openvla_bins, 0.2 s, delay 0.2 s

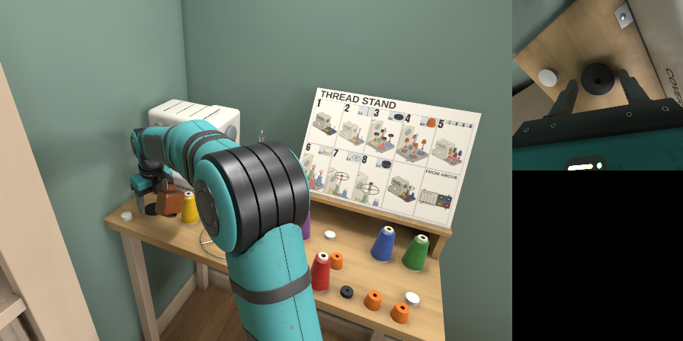R -316 104 989, -14 80 59, 69 -35 64, 68. Base. Camera 632, 4 -86 -51

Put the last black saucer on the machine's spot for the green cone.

128 128 128 128 128 128 158 128 128 128
